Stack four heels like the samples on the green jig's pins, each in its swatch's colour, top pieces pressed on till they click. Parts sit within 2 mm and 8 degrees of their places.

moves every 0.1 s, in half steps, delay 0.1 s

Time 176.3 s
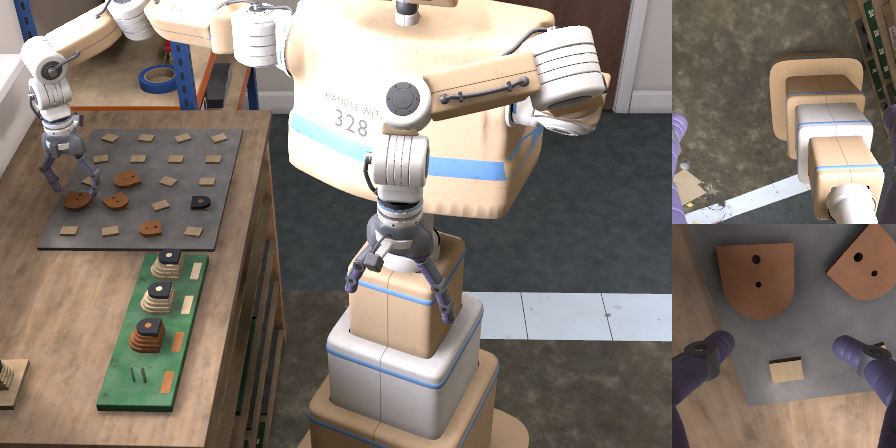C537 R351786663500600499597499477065t500459646i500541646e398692675 L513724499500600500411500546126t500575646i500426647e566644517

R487526537
R495514516
hold
hold
R504496500
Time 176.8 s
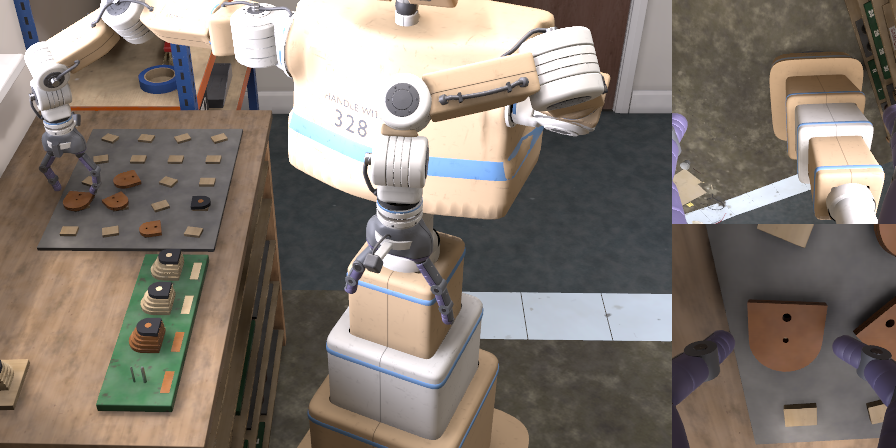C537 R348791670500600500598500482065t500459646i500541646e396692672 L513724499500600500411500546126t500575646i500426647e566644517

R504498500
R504508500
R504518498
R504522498
R506522500t500505500i500495500
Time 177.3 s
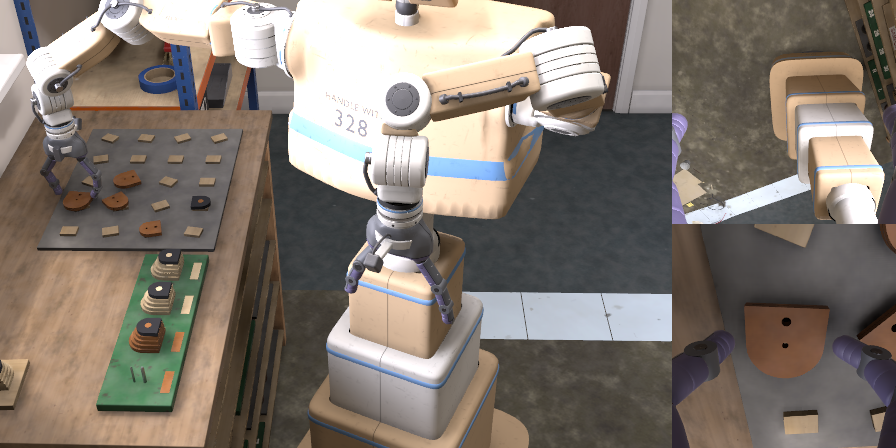C537 R348794670500600500598500482065t500459646i500541646e396693671 L513724499500600500411500546126t500575646i500426647e566644517

R506514502
R504504500t500505500i500495500
R504498500t500505500i500495500
Rt500505500i500499500
Rt500501500i500497500
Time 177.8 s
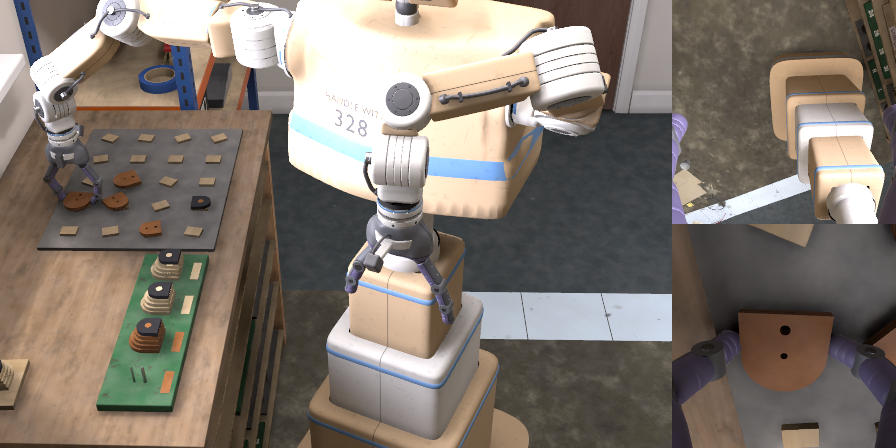C537 R349798670500600500598500482055t500464646i500536646e395693669 L513724499500600500411500546126t500575646i500426647e566644517

R502494502t500504499i500492499
R502480502i500490499
R504460498t500506499
R512440479500504500500i500491499e512482525
R525428458500512500500
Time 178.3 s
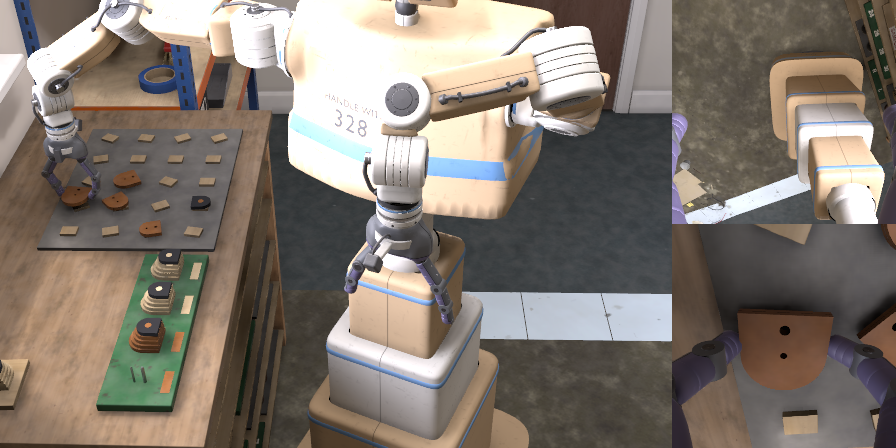C537 R349793669499600500598501482054t500465646i500535646e396692672 L513724499500600500411500546126t500575646i500426647e566644517

R541446427500522498500
R554472396500534498500
R561490377500540498500
R561496379500542500500
R563498379500542500500
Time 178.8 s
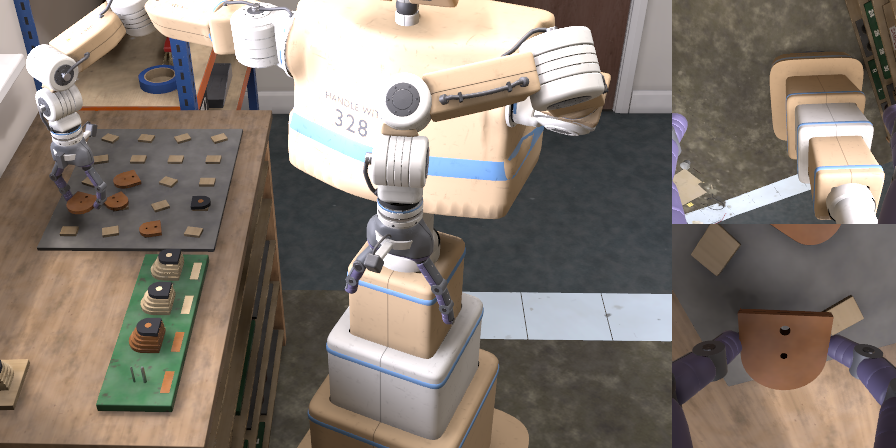C537 R360784645499600500590501457054t500465646i500535647e398690676 L513724499500600500411500546126t500575646i500426647e565644517

R561498381498542498500
R561498381498544498500
R561498381498544498500
R561498379498544498500
R559498381498542498500e474500396
